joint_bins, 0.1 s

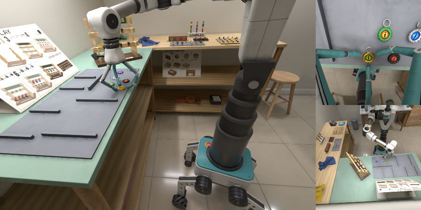R joints 92 7 -101 76 -89 79 -9, 524 121 809, 0 0 -100, -21 -98 0, 46, tips 0 -30 168, 26 15 167, -25 15 167. Torso joints 302. Base. Camera 145 608 1143, 31 -75 -58, -93 -35 -5

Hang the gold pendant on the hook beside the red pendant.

128 128 128 128 128 128 128 68 128 128 128 128 128 128 128 128 128 128 128 128 128
